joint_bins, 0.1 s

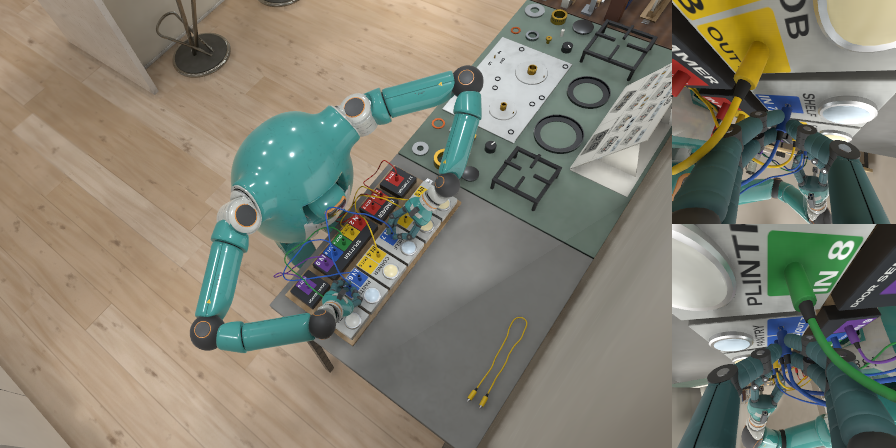R joints 67 74 -50 114 125 -71 -148, 361 -130 61, -33 64 -70, -94 -31 16, 2, tips 0 -10 144, 12 8 146, -12 10 146. L joints 107 80 -103 125 -38 42 26, 330 95 59, -28 -67 -69, 96 -18 -21, 2, tips 0 10 144, 12 -8 146, -12 -11 147. Torso joints 443. Base. Camera 864 -398 1475, -43 24 -87, 68 72 -13

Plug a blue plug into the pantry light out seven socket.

128 128 128 128 128 128 128 0 128 128 128 128 128 128 128 128 128 128 128 128 128 128 128 128 0 128 128 128 128 128 128 128 128 128 128 128 128 128
